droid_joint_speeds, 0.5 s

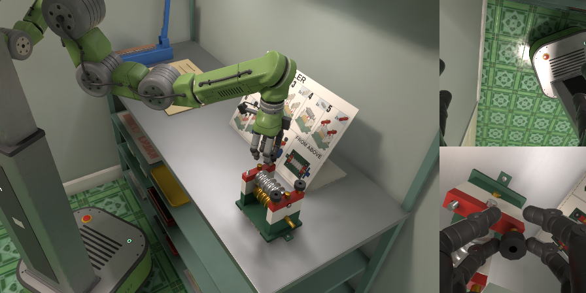R joints 77 13 60 41 117 151 41, 198 -688 160, 0 0 -100, 100 1 0, 20, tips 19 -18 146, 18 18 147, -18 20 147, -18 -20 147. L joints 10 -37 93 63 75 -165 133, 418 256 161, 0 0 -100, -38 -92 0, 126, tips 18 74 147, 18 -74 147, -18 -74 147, -18 74 147. Torso joints 713. Base. Camera -535 -936 809, 68 36 -63, 48 -88 2

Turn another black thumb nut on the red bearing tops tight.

[-0.05, 0.17, -0.21, 0.04, -0.01, 0.01, 2.20, 0.84, 0.000, 0.000, 0.000, 0.000, 0.000, 0.000, 0.000, -0.005, -0.002, 0.000, 0.004, -0.002, 0.00, -0.01, 0.02, -0.02, 0.00, 0.00, 0.00, 0.00, 0.000, 0.000, 0.000, 0.000, 0.000, 0.000, 0.000, 0.000, 0.000, 0.000, 0.000, 0.000, -0.003, 0.000, 0.000, 0.000]
